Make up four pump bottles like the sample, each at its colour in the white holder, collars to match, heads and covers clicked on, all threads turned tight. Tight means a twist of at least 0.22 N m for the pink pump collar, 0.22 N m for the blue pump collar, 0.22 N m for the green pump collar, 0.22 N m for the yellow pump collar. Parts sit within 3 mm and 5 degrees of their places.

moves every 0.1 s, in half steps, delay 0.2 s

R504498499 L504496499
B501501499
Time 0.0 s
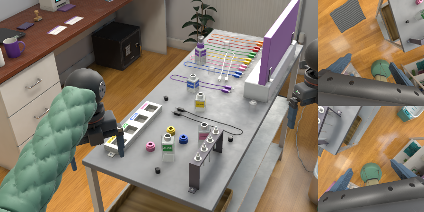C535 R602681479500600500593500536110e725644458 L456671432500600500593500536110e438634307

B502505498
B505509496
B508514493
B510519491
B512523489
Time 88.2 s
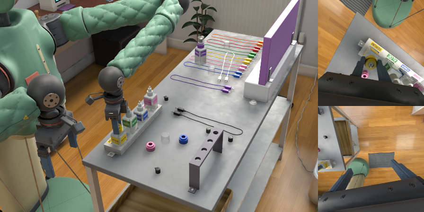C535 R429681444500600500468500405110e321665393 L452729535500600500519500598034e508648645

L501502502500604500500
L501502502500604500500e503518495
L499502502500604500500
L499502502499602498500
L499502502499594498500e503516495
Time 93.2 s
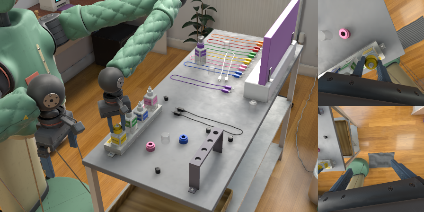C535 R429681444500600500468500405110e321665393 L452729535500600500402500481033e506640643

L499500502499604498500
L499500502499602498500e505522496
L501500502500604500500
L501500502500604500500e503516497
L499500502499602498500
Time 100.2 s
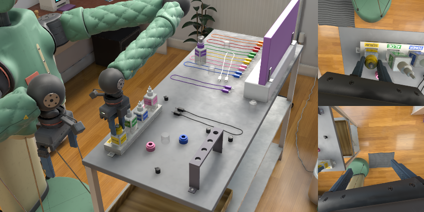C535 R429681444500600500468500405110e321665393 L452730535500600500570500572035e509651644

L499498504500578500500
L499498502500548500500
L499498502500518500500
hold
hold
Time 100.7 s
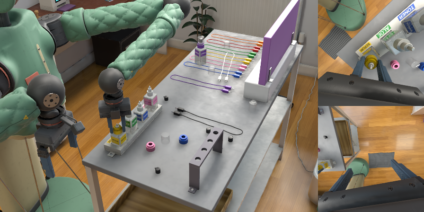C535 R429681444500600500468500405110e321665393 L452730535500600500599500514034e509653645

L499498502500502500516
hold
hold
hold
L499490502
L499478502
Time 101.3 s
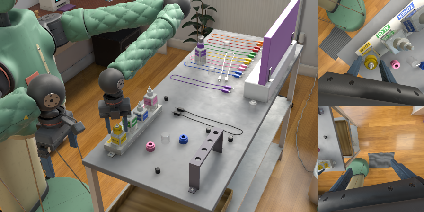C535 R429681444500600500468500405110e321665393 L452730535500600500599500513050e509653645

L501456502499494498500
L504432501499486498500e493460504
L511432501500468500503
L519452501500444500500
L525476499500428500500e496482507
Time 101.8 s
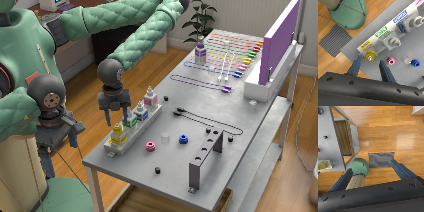C535 R429681444500600500468500405110e321665393 L453719535501600500598499521050e508648646

L529492498500424500500e497486505
L527502499500422500500e499492502
L527508499500422500500e501498502
L527512499500424500500
L527516501499424498500e500498500
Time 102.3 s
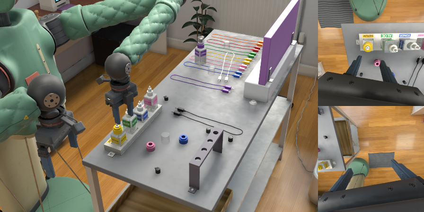C535 R429681444500600500468500405110e321665393 L460716534500600500562500579053e506641649

L527520501499422498500e499498498
L527520499498424501500e501506496
L527526499500422500500e505512495
L527528499499422498500e504510493
L527530499499424498500e504512491
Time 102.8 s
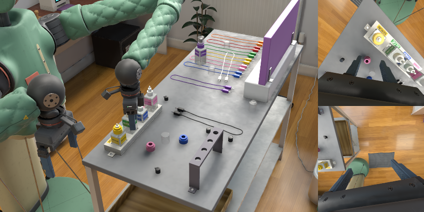C535 R429681444500600500468500405110e321665393 L468722533500600500493500600053e506640650

L527530499500422500500e504512491
L525534499500424500500e504512491
L527538499500422500500e506518490
L527540501500426500500e506520492
L523540500498432499500
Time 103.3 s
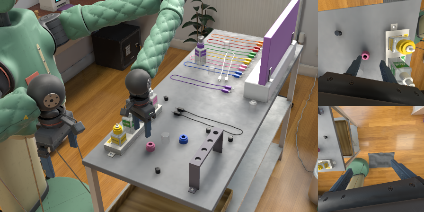C535 R429681444500600500468500405110e321665393 L476731532500600501427500568053e506642650

L519536501499444498500
L513524501500462500500
L506512500500478500500
hold
L499498502
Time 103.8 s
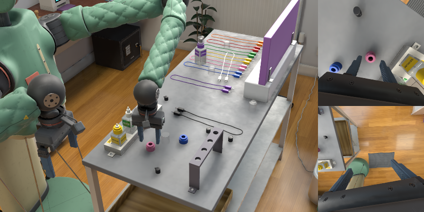C535 R429681444500600500468500405110e321665393 L481741531500600500403500524053e507646649

hold
hold
L499504502
L499512502
L499522502e505518488
L499528502e504518486
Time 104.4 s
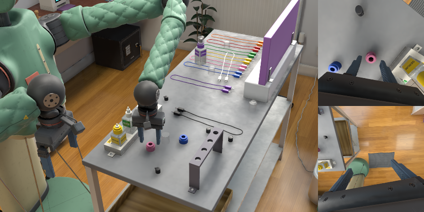C535 R429681444500600500468500405110e321665393 L482742531500600500402500522053e508647648

L499524502e504516491
L499516502500500500472
L499506502
hold
hold
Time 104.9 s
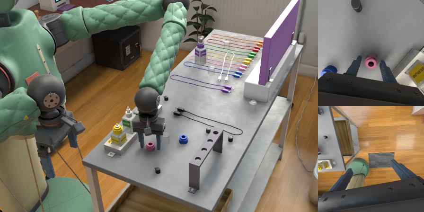C535 R429681444500600500468500405110e321665393 L482749531500600500402500522049e508650647

L499496502
L499486502
L499470504500496500500
L498448515500482500500
L497432528498466501500e491466527
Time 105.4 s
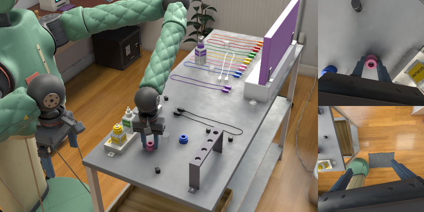C535 R429681444500600500468500405110e321665393 L482747532500600501402500522034e508650647

L497432540498446501500e488462539
L498440552500430500500e486464547
L499450556500424500500e485470550
L498454554500424500500e484472546
L497458555500424500500e482472547
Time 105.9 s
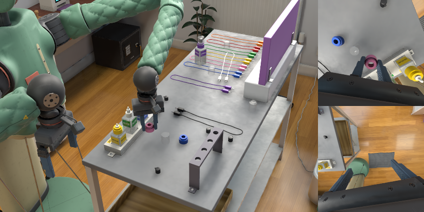C535 R429681444500600500468500405110e320665393 L481731541500600500403500475034e505640658

L497460555500424500500e480472549
L499462556500424500500e478472550
L497464557501422502500
L497466555501424502500
L498466554500424500500e476478548
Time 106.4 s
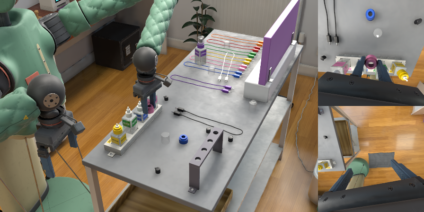C535 R429681444500600500468500405110e320665393 L481721556500600500445500417034e499630675

L498470554500424500500e474476547
L497472555500424500500e474482547
L497476555500426500500e474486547
L498478554500426500500e473486545
L498482552500428500500e474490542
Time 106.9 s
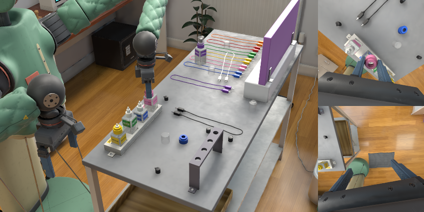C535 R429681444500600500468500405110e320665393 L481713571500600500515500401034e491624691

L499484548500432500500e475494538
L497490542500444500500e479496531
L498496536500452500500
L500498529500462500500
L498500523502470501500
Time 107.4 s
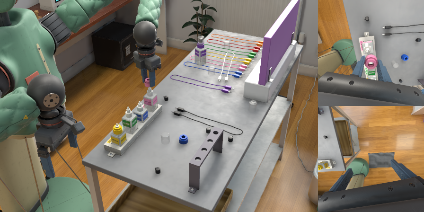C535 R429681444500600500468500405110e320665393 L481709583500600499570499429034e483620704

L499500517500480500500
L498500509500490500500
L497498505500494500500
L499498502
hold
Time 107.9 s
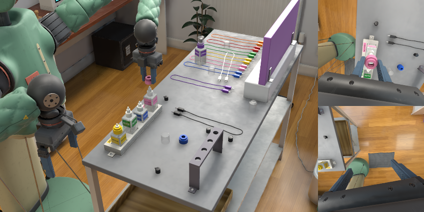C535 R429681444500600500468500405110e320665393 L481710588500600500584500445034e480621709

hold
L499506502
L499516502
L499528502e513508486
L499536502
L499534502
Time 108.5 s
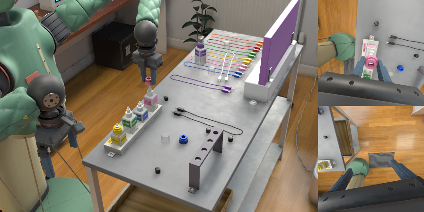C535 R429681444500600500468500405110e320665393 L481712588500600500584500446034e481622709

L499528502
L499522502
L499518502500506500500
L499510502500534500500e510514493
L499502502500566500500e508514498
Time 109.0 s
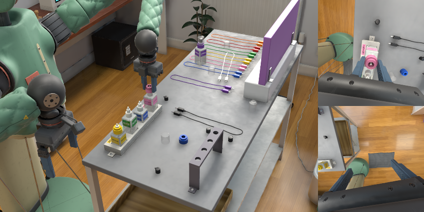C535 R429681444500600500468500405110e320665393 L481721588500600500584500446034e483625707

L499502504500590500500e508518498
L501502504500602500500
L501502504500608500500e510520499
L501502504500608500500
L499502502500608500500e510518497
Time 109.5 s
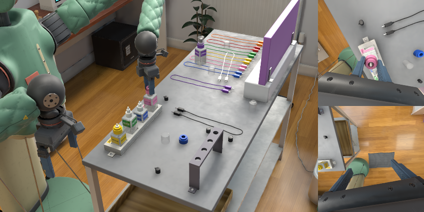C535 R429681444500600500468500405110e320665393 L481722588500600500534500406034e484629708

L499502502500608500500
L501502502500610500500e510518497
L501502504500610500500
L501502504500608500500e508518498
L499502502499608498500
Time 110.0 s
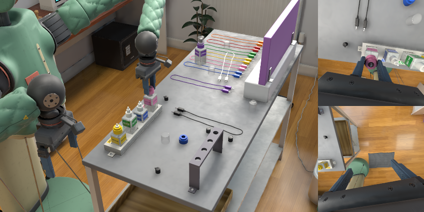C535 R429681444500600500468500405110e320665393 L481722588500600500437500422034e485633709

L501502502499610498500e509516493
L501502502500608500500
L501502502500606500500e509516493
L501502502499610498500
L499502502499612498500e507514496
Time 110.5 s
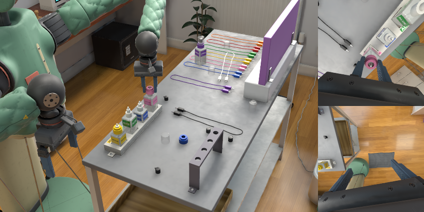C535 R429681444500600500468500405110e320665393 L481722588500600500401500513034e486637710

L499502502499610498500
L501502502500606500500e507514496
L501502502500608500500
L499502502499608498500e507514494
L499502502499608498500
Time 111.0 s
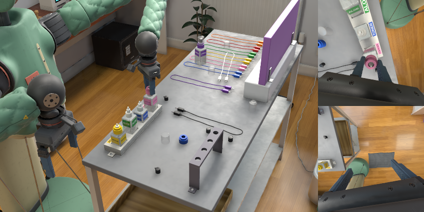C535 R429681444500600500468500405110e320665393 L481722588500600500461500592034e487640711

L499500502500608500500e507512494
L499500502500610500500
L499500502500608500500e507514494
L499500502500608500500
L499500502500598500500e507512494
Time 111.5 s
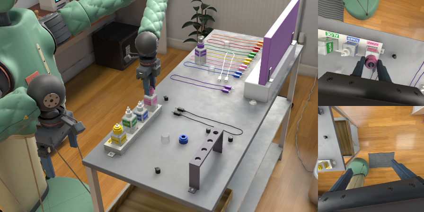C535 R429681444500600500468500405110e320665393 L481722587500600500558500582034e488643711

L499500502500584500500
L499500502500550500500
L499500502500516500500
hold
hold
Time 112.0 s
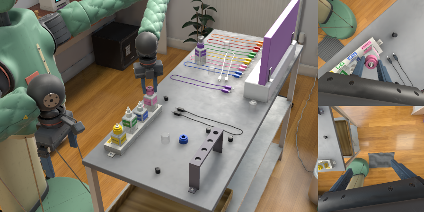C535 R429681444500600500468500405110e320665393 L481722587500600500599500517034e488646712

L499500502500468500513e503494495
L499500502500434500500
L499500502500412500500e502492493
L499496502499402498500
L499496502499400498500e502490493
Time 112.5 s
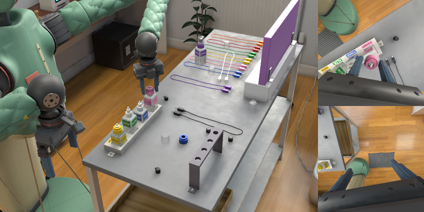C535 R429681444500600500468500405110e320665393 L481723587500600500592500539047e488645711

L499498502500398500500
L499498502500398500500e503492495
L499498502500396500500
L499496502500398500500e502492493
L499496502500398500500e502488491
